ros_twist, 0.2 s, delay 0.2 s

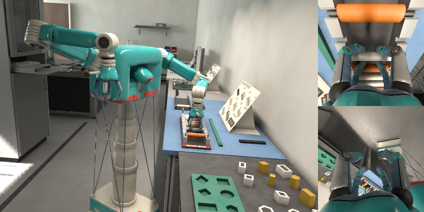R 303 -481 303, 1 -1 -100, -57 82 -1, 42, tips 0 -28 123, 28 0 123, 0 27 123, -28 0 123. L 431 90 49, 0 0 -100, -25 -97 0, 38, tips 0 26 123, 26 0 122, 0 -26 122, -26 0 123. Base. Camera 980 -1177 559, -51 81 -27, 84 55 6

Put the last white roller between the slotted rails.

right_twist: {linear: {x: 0.000, y: 0.000, z: 0.000}, angular: {x: 0.00, y: 0.00, z: 0.00}}
right_gripper: {position: 0.042}
right_thumb: {thumb_x: 0.000, thumb_y: 0.000, thumb_z: 0.000}
right_index: {index_x: 0.000, index_y: 0.000, index_z: 0.000}
right_middle: {middle_x: 0.000, middle_y: 0.000, middle_z: 0.000}
right_ring: {ring_x: 0.000, ring_y: 0.000, ring_z: 0.000}
left_twist: {linear: {x: -0.001, y: 0.002, z: 0.079}, angular: {x: 0.00, y: 0.00, z: 0.00}}
left_gripper: {position: 0.039}
left_thumb: {thumb_x: 0.000, thumb_y: 0.006, thumb_z: 0.000}
left_index: {index_x: 0.000, index_y: 0.000, index_z: 0.000}
left_middle: {middle_x: 0.000, middle_y: 0.000, middle_z: 0.000}
left_ring: {ring_x: -0.006, ring_y: 0.000, ring_z: 0.001}
cmd_vel: {linear: {x: 0.000, y: 0.000}, angular: {z: 0.00}}
